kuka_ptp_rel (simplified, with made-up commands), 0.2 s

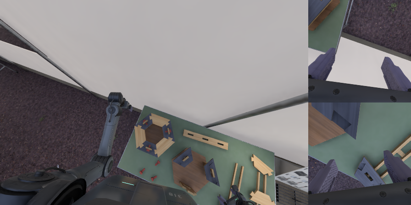R joints 20 90 -121 105 11 -14 -127, -21 -524 935, 0 1 -100, 56 -83 -1, 94. L joints -3 1 4 104 6 -101 -10, 410 284 1011, 0 0 -100, 0 100 0, 94. Torso joints 682. Base. Camera 214 11 1789, 35 7 -93, 19 -98 0

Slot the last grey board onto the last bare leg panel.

R: PTP_REL {A1 -4.50, A2 -2.05, A3 -3.19, A4 -6.91, A5 7.44, A6 5.02, A7 -5.67}
